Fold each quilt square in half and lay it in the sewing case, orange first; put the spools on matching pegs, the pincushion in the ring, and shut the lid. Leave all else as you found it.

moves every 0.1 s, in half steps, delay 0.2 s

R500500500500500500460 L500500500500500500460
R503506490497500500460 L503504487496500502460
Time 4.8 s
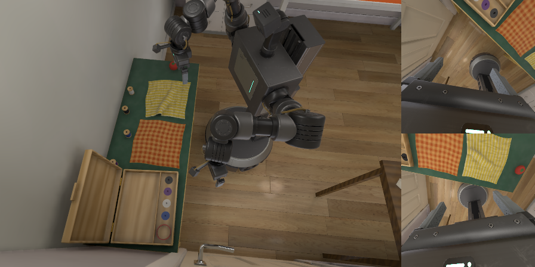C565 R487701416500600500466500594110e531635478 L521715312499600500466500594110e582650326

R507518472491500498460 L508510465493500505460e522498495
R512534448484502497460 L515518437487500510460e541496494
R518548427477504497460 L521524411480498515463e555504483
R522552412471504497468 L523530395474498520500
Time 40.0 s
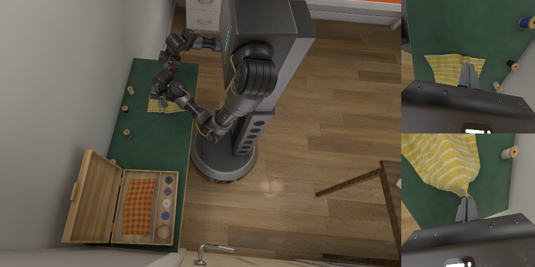C565 R459760465465594497406465503002e547732489 L459760411483599500402483502000e524729362

R471458482498496519500 L481458482499494507500
R485478490 L489478491499498504500
hold
hold
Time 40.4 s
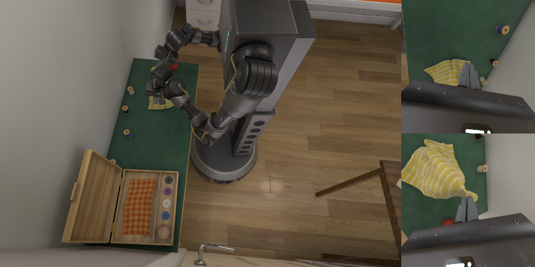C565 R452747460448585493414448500002e540731497 L454747406475597499403475498000e518727358

hold
hold
hold
hold
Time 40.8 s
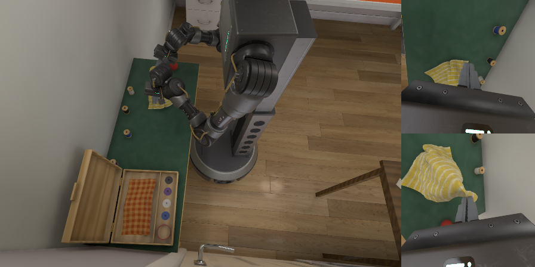C565 R452746459447585493415447499002e539731497 L453746406474596499404474498000e517727358

hold
hold
hold
hold
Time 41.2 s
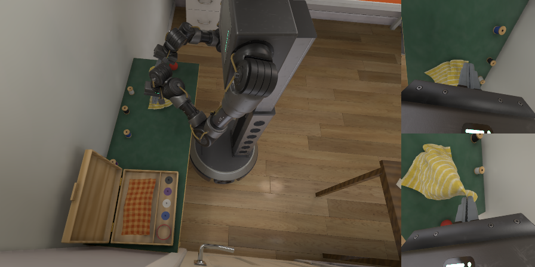C565 R452746460447585493415447499002e539731497 L453746406474596499404474498000e517727358

hold
hold
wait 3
R506510508501502496500 L504516508501504496540
R510520516502506488500 L509532518500508490540
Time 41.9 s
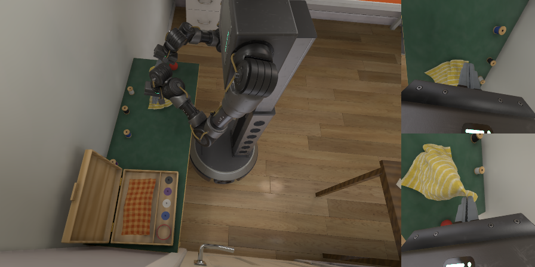C565 R452746460447585493415447499002e539731497 L453746406474597499404474498000e518727358

R515528523504508483500 L512544523500510487540
R517530524505510481500 L513546526499512489540
R515530525505510481500 L513548526497512487537
R515530525505510481500 L513548526499512486500
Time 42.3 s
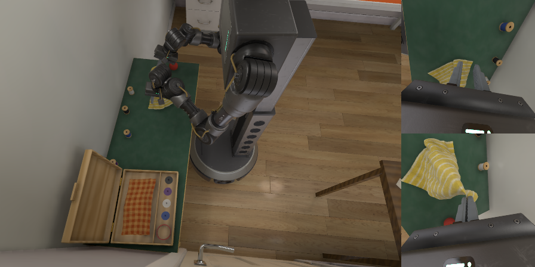C565 R453749462453588495412453501002e542731492 L455751409479598500402479502033e520728361

R515530525504510480500 L513548526499512486500
R517530527505512481500 L513550526500514487500
R517530524505510481500 L513548526500514487500
R517530527505510481500 L514548524500512487500
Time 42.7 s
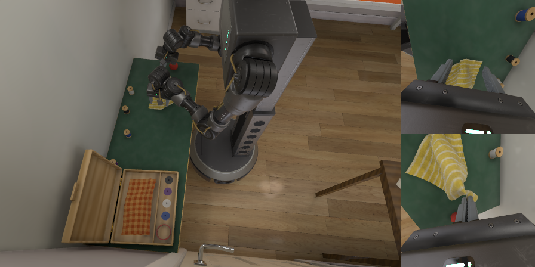C565 R456756467465594501407465506002e543731488 L457761414488599500401488511070e522728367

R515526523504508483500 L512542523500510487500
R512520517503508487500 L509534518500508490500
R507512511502504491500 L504520511499506494500
R505504504501502496500
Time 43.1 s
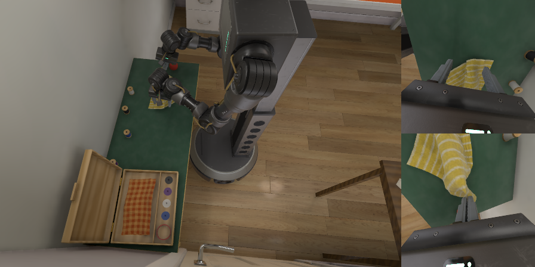C565 R460761472478597506403477512002e542731486 L460771419497600500402497519070e523727373

R501500498
hold
hold
hold
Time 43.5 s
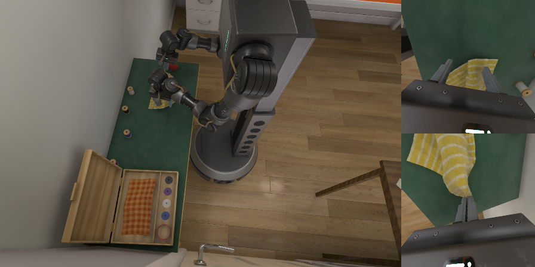C565 R461763473482598507403481514002e541731486 L460773420500600500402500522070e523727375

R498500499 L501500498 B500500499
R497500497 L501500496500498500500 B500500497
R497500495500498500500 L499500494 B499500493
R495500493 L498500493500498500500 B499500489
R493500489500498500500 L498500490500498500500 B499500486
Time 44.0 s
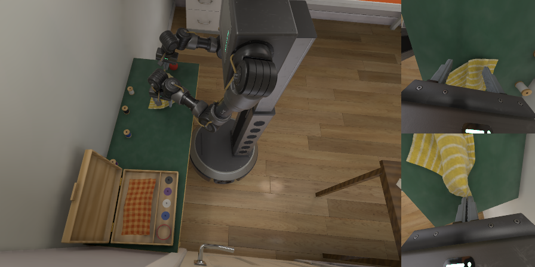C565 R460763474481598507403481514002e541731486 L460773420500600500402500522070e523727375

R490500487500496500500 L499500486500496500500 B499500484
R488500483500494500500 L497500482500494500500 B498500482
R486500476500494500500 L498500477500494500500 B498500480
R484500472500492500500 L499498473500492500500 B499500478
